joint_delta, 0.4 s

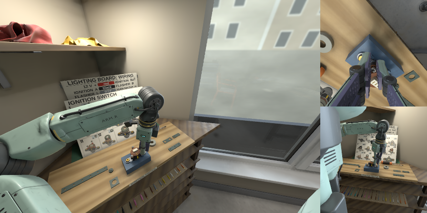R joints -39 111 66 124 -114 -104 38, 555 -138 102, 11 13 -98, -79 62 0, 8. Torso joints 586. Base. Camera 236 -44 484, 77 -43 -47, -48 -87 0

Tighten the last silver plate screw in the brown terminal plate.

R473478471535522516747504 B500500500
